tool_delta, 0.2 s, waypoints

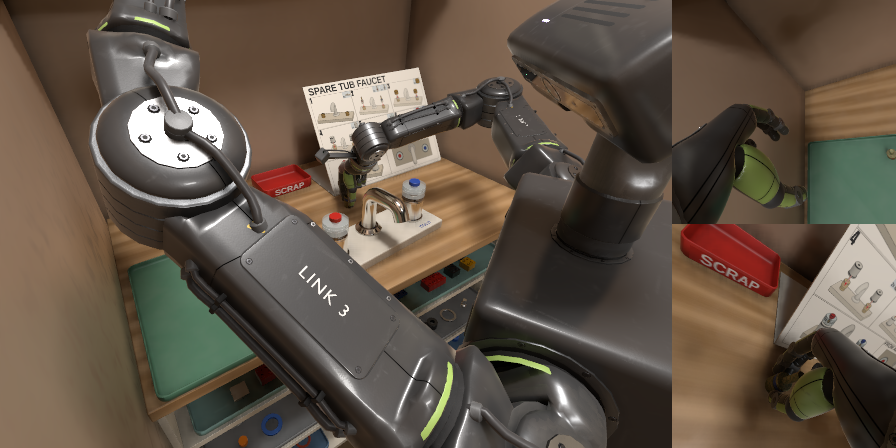R 28 482 808, 1 100 0, -26 1 96, 19, tips 15 29 125, 24 62 126, 7 62 126, -10 40 67, -21 39 60. L -262 147 523, 1 100 -1, 86 -1 -51, 68, tips 15 -5 125, 24 -89 125, 6 -89 125, -10 -40 66, -22 -39 59. Base. Camera 505, -1 57 82, 100 1 0

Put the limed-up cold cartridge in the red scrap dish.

R500500500500500500484t501513496i499496498m499496497r500500497l500500498 L500500500500500500501t500500500i500499500m500500500r500500500l500500500 B500500500
